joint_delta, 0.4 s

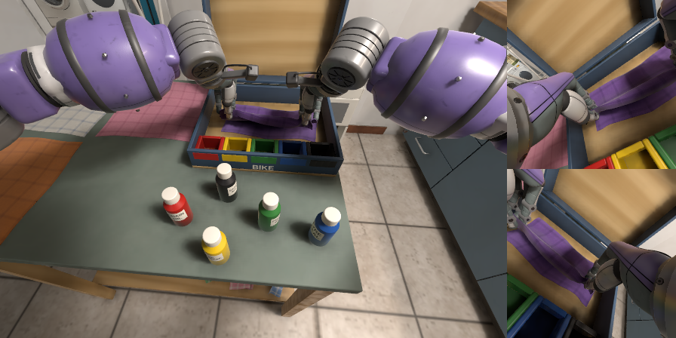R joints 110 35 -78 98 48 -75 59, 617 -79 60, 2 0 -100, 99 11 2, 0, tips 15 37 126, 20 51 126, 4 51 126, -13 47 122. L joints 115 36 -84 97 49 -74 65, 625 104 60, 2 0 -100, -100 0 -2, 0, tips 15 -36 125, 21 -51 126, 5 -50 125, -12 -47 121. Torso joints 320. Base. Head 5 52. Camera 190 7 393, 61 5 -79, 9 -100 0

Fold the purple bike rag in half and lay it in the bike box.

R520486513467510498480500t502523492i499487495m501494497r500500500 L521487509468514500476500t501479492i499513495m500505498r500499500 B500500500 E501500
